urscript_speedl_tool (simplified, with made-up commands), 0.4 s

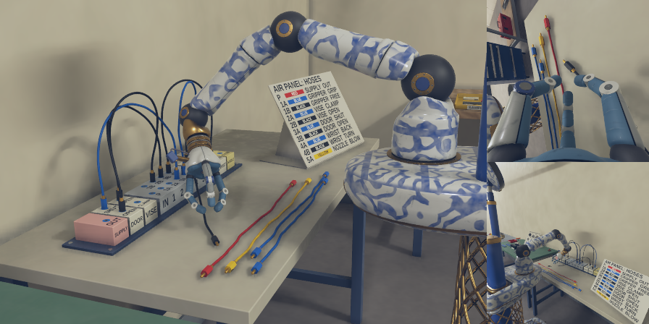R -92 458 1240, 18 71 -68, -18 70 69, 24, tips 0 -20 147, 17 10 147, -17 10 147. Base. Camera 530, -1 27 96, 100 3 0

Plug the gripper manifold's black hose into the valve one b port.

speedl(in_tool([0.001, 0.023, 0.039, 0.00, 0.00, 0.00]), a=5)
rq_move(213)
set_thumb([0.000, 0.000, 0.000])
set_index([0.000, 0.000, 0.000])
set_middle([0.000, 0.000, 0.000])
set_base([0.000, 0.000, 0.000])
